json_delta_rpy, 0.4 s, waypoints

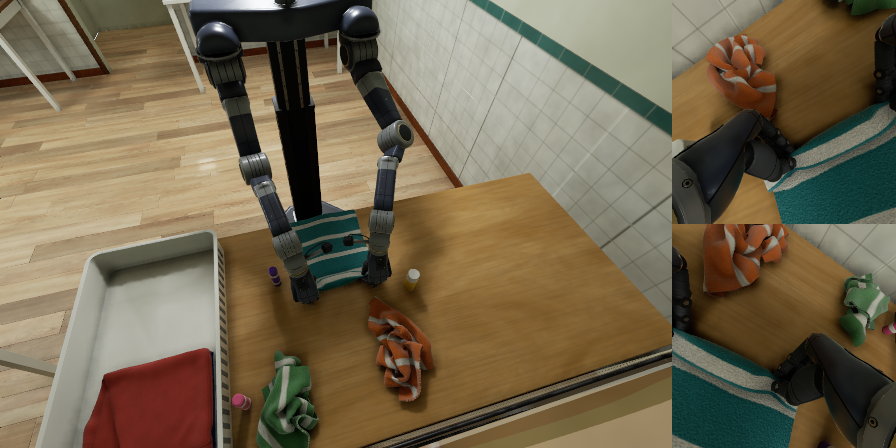R 636 -93 819, -27 17 -95, 96 0 -28, 3, tips 16 30 125, 21 48 125, 2 49 125, -12 47 122, -28 48 109. L 633 81 818, -26 -17 -95, -96 0 27, 4, tips 15 -30 125, 21 -48 125, 4 -51 125, -12 -47 122, -28 -49 109. Base. Camera 1045 -125 1733, -58 15 -80, 26 96 -1

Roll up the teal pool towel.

{"right": {"position": {"x": -3.9, "y": -3.8, "z": 12.3}, "rotation": {"roll": -0.1, "pitch": -14.0, "yaw": 0.0}, "grip": 0.00, "thumb": {"thumb_x": 2.5, "thumb_y": 36.5, "thumb_z": -15.5}, "index": {"index_x": -2.5, "index_y": -17.6, "index_z": -8.4}, "middle": {"middle_x": 2.9, "middle_y": -9.8, "middle_z": -4.7}, "ring": {"ring_x": 0.0, "ring_y": 0.4, "ring_z": 0.0}, "little": {"little_x": 0.2, "little_y": 0.7, "little_z": 0.0}}, "left": {"position": {"x": 0.5, "y": 3.2, "z": 13.7}, "rotation": {"roll": 0.0, "pitch": -13.8, "yaw": 0.0}, "grip": 0.00, "thumb": {"thumb_x": 3.0, "thumb_y": -35.2, "thumb_z": -15.0}, "index": {"index_x": -2.2, "index_y": 15.8, "index_z": -7.2}, "middle": {"middle_x": 0.3, "middle_y": 9.4, "middle_z": -4.2}, "ring": {"ring_x": 0.0, "ring_y": -0.6, "ring_z": -0.1}, "little": {"little_x": 0.1, "little_y": -0.3, "little_z": -0.1}}, "base": {"forward": -0.2, "left": 0.0, "turn_left": 0.0}}
